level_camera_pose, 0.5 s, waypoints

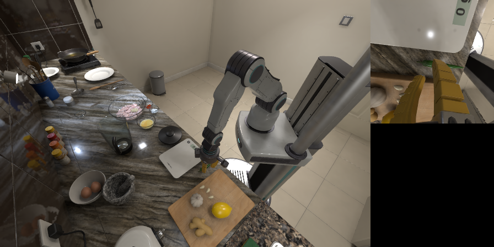R 104 715 405, 0 100 0, 49 0 87, 35. Camera 754, 0 71 71, 100 1 0
R526679351500600500549500587035

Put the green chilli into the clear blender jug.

R526687351500600500549500587034
